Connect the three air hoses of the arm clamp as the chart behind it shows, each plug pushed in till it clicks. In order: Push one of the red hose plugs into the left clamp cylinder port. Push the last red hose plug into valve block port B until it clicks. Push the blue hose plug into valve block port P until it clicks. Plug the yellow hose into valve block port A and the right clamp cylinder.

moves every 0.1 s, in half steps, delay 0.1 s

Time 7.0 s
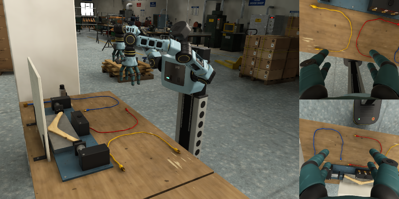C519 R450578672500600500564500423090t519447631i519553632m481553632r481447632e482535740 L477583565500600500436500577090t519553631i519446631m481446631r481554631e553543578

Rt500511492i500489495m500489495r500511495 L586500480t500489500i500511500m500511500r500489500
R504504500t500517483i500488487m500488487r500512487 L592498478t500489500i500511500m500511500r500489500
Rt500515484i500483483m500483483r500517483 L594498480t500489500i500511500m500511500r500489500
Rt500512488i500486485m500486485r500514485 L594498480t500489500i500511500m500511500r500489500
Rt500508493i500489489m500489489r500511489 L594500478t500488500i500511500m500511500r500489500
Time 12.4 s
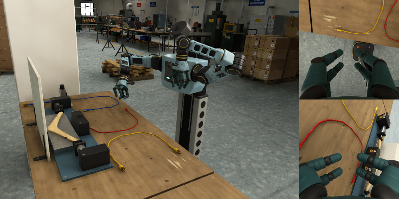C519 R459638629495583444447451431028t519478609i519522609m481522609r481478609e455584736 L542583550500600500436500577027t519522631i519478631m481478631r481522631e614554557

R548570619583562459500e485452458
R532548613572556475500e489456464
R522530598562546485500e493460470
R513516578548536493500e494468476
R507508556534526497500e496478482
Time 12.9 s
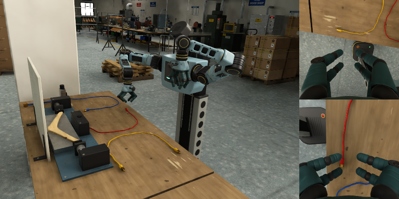C519 R465649652500600491417495445028t519478609i519522609m481522609r481478609e453576730 L542583550500600500436500577027t519522631i519478631m481478631r481522631e613554557

R503504532
R502502516510506500500
R502500506504502500500
hold
hold
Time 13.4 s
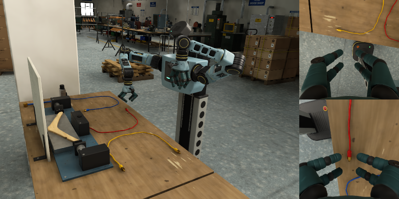C519 R466649656500600500413500450028t519478609i519522609m481522609r481478609e453574729 L542583550500600500436500577027t519522631i519478631m481478631r481522631e613554557

R500504500
R500524500
R500548502
R502570502500502500500
R502580504500504500500
R502578504
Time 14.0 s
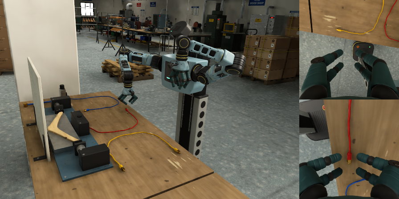C519 R466657656500600500413500451028t519478609i519522609m481522609r481478609e452578726 L542583550500600500436500577027t519522631i519478631m481478631r481522631e613554557

R502570504498504502500t500505500i500495500m500495500r500505500
R502554504
R502542502t500505500i500495500m500495500r500505500
R502530502t500505500i500495500m500495500r500505500
R502522502500500500500t500505500i500495500m500495500r500505500
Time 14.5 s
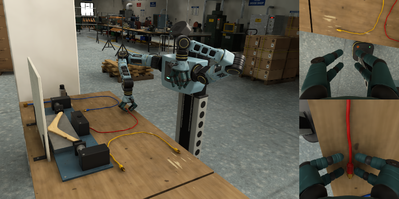C519 R466670656500600500412500453018t519483609i519518609m481518609r481482609e451582724 L542583550500600500436500577027t519522631i519478631m481478631r481522631e614554557

R502514502t500505500i500495500m500495500r500505500
Rt500505500i500495500m500500501r500502500
Rt500504501i500496501m500501501r500499501
Rt500504501i500496501
Rt500504501i500496501m500501501r500499501
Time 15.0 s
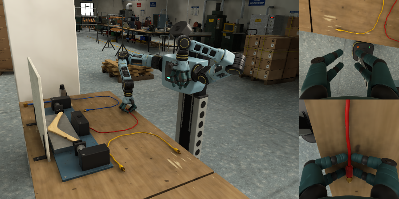C519 R466671656499600500412500453003t519491608i519511608m481514608r481486608e451582723 L542583550500600500436500577027t519522631i519478631m481478631r481522631e613554557

Rt500504501
Rt500502499i500496498m500496498r500504498
Rt500509492i500485488m500484489r500515489
Rt500514486i500478478m500477479r500523479
Rt500516485i500477475m500476476r500524476
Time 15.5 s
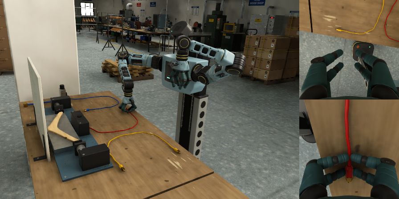C519 R466671656500600499412500453000t519493607i519509607m481513607r481487607e451582723 L542583550500600500436500577027t519522631i519478631m481478631r481522631e613554557

Rm500477477r500523477
Rt500515486
R502502502
R502492502
R500470500500498500500
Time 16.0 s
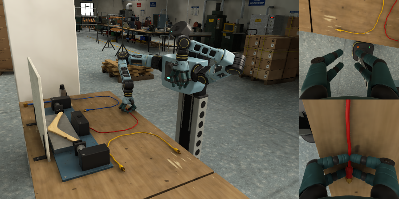C519 R466671656500600500412500453000t519494606i519508607m481512607r481488607e451582723 L542583550500600500436500577027t519522631i519478631m481478631r481522631e613554557

R496440494500492500500
R488412476500476500500
R477394448500454500500
R465398421500432500500
R456412401500414500500e489458420
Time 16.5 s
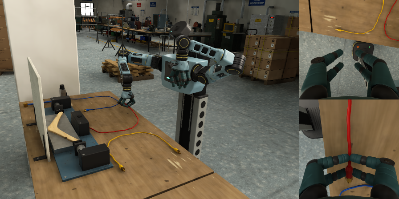C519 R462655649499600500424500435000t519494606i519508607m481512607r481488607e451577721 L542583550500600500436500577027t519522631i519478631m481478631r481522631e613554557

R458436403500416498500
R467462423500432500500
R479480450498456500500i500478477
R490492476498476500500
hold
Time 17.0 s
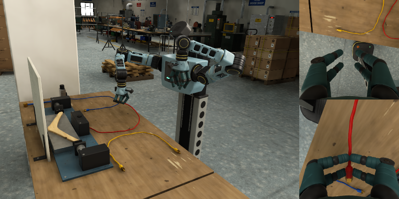C519 R456647635500600500458500409000t519494606i519508607m481512607r481488607e450573709 L542583550500600500436500577027t519522631i519478631m481478631r481522631e614554557

hold
hold
hold
hold
B505504504
B513511512
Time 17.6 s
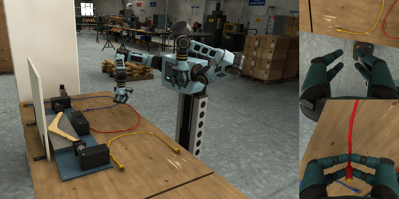C519 R456646634500600500460500408000t519494606i519508607m481512607r481488607e449573707 L542583550500600500436500577027t519522631i519478631m481478631r481522631e614554557

B523520520
B531528527
B537534534
B542539539
B546542542
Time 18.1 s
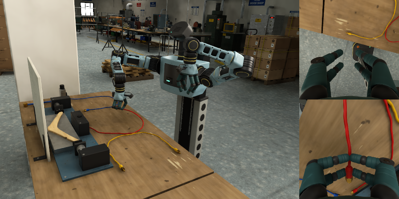C519 R458647598500600500470500405000t519494606i519508607m481512607r481488607e444573671 L552583524500600500428500569027t519522631i519478631m481478631r481522631e623554539

B548544543
B547543544
B545542542
B542538538
B537533533
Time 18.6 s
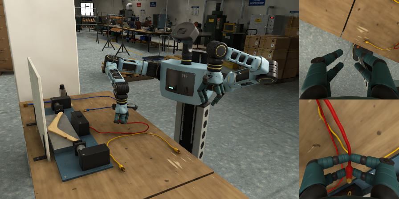C519 R468647548500600500485500401000t519494606i519508607m481512607r481488607e442573618 L573583489500600500418499557027t519522631i519478631m481478631r481522631e640554516

B529526527
Ri500478476 B521519520
B512511511
hold
hold
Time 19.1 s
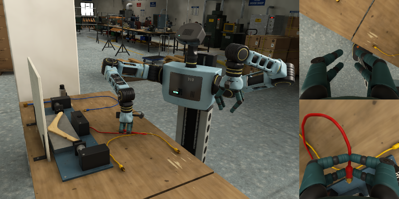C519 R475647528500600500492500400000t519494606i519508607m481512607r481488607e444573597 L583583477499600500415499552027t519522631i519478631m481478631r481522631e648554508

hold
hold
hold
hold
hold
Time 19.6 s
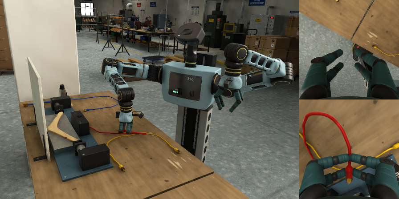C519 R474647529500600500492500400000t519494606i519508607m481512607r481488607e444573597 L583583477500600500415500552027t519522631i519478631m481478631r481522631e648554508

hold
hold
hold
hold
hold
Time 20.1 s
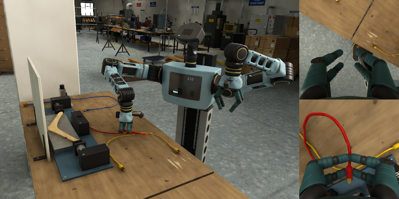C519 R474647529500600500492500400000t519494606i519508607m481512607r481488607e444573597 L582583478500600500415500552027t519522631i519478631m481478631r481522631e648554508

hold
hold
R500502490500490500500
R500508472500476500500
R499522440500450502500
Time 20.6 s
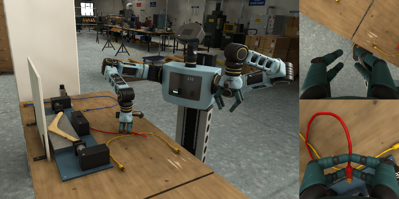C519 R474647528500600500496500400000t519495606i519508607m481512607r481488607e444573596 L582583478500600500415500552027t519522631i519478631m481478631r481522631e648554508

R498538412498428502500
R498550400498416504500
R498558406498420504500e542538415
R495552428496440502500i500479477e535530435
R491540454496462502500
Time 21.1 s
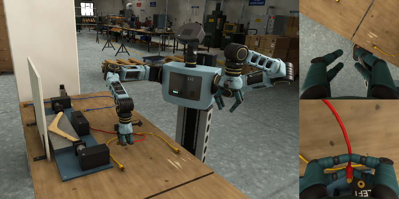C519 R474657510499600500544501410000t519495606i519507607m481512607r481488607e451579580 L583583477500600500415500552027t519522631i519478631m481478631r481522631e648554508

R484528474
R482520484
R486512492
hold
hold
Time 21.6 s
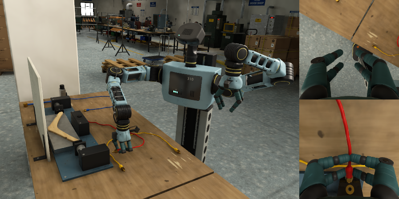C519 R471661505498600499552500414000t519495606i519507607m481512607r481488607e453582577 L583583478500600500415500552027t519522631i519478631m481478631r481522631e648554508

hold
hold
hold
hold
R486498494
R476498484500498500500
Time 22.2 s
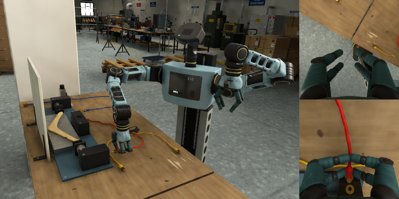C519 R471661505498600499552500414000t519495606i519507607m481512607r481488607e453582577 L583583478500600500415500552027t519522631i519478631m481478631r481522631e648554508

R470498481
R474498484
R476498488500500500500
R480498492
R480500492
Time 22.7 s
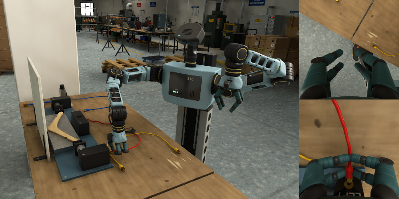C519 R466661502498600499552500415000t519495606i519507607m481512607r481488607e455583575 L583583478500600500415500552027t519522631i519478631m481478631r481522631e648554508

R480500492
R476502490
R474502488
R472502488
R472504488
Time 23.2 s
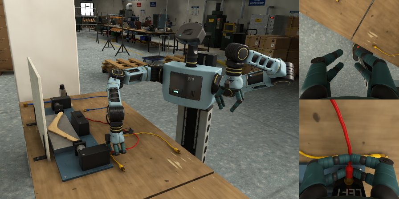C519 R463661500498600499552500415000t519495606i519507607m481512607r481488607e456584573 L583583478499600500415500552027t519522631i519478631m481478631r481522631e648554508

R476504490
hold
hold
hold
R486502496
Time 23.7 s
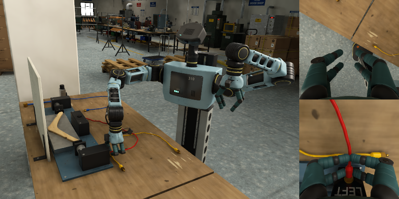C519 R463661500497600498552500415000t519495606i519507607m481512607r481488607e456585573 L584583479499600500415500552027t519522631i519478631m481478631r481522631e648554508

R494502500
R500500504
R504500506
hold
hold
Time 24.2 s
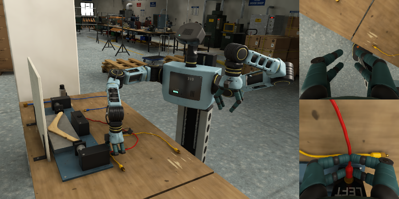C519 R463661500498600499552500415000t519495606i519507607m481512607r481488607e455584574 L582583477500600500415500552027t519522631i519478631m481478631r481522631e648554508

R502500504
hold
hold
hold
Lt500506502i500493502m500493502r500507502
Lt500521504i500479504m500479504r500521504
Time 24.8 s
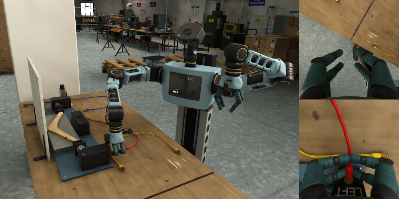C519 R463661500498600499552500415000t519495606i519507607m481512607r481488607e455584574 L582583477500600500415500552030t519523631i519477632m481477632r481523632e648554508

Lt500535502i500465502m500465502r500535502
Lt500536498i500463498m500463498r500537498
Lt500524496i500473496m500473496r500527496
hold
hold
